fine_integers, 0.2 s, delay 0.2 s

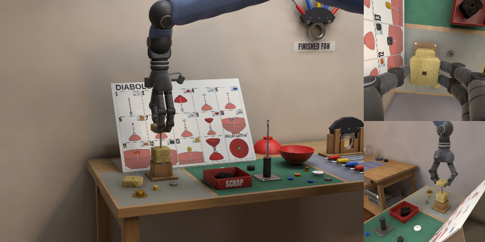R 950 1 179, 1 -1 -100, -86 51 -1, 51, tips 0 -37 177, 15 36 178, -15 36 178. Camera -181 1271 487, 62 -76 -17, -77 -63 -1
95015,98,17867,-15490,27311,-167,5145,0,-3749,17662,1517,3645,17788,-1517,3648,17810

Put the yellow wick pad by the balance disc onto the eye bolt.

95007,61,17483,-15486,27311,-168,3697,0,-2869,17472,1517,2956,17637,-1517,2978,17706
